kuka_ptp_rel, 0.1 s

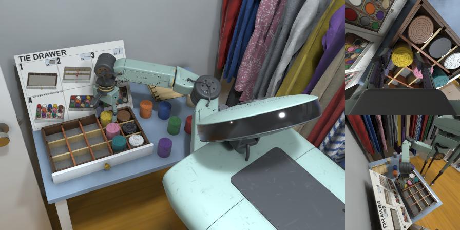R joints 48 107 -85 96 -72 93 -66, 742 16 75, 0 0 -100, -91 -41 0, 57. Torso joints 580. Base. Camera -74 469 1056, 49 -50 -72, -61 -78 12

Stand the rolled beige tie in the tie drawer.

PTP_REL {A1 -0.01, A2 0.25, A3 0.26, A4 -0.20, A5 0.26, A6 0.28, A7 -0.08}
GRIP(67.3)
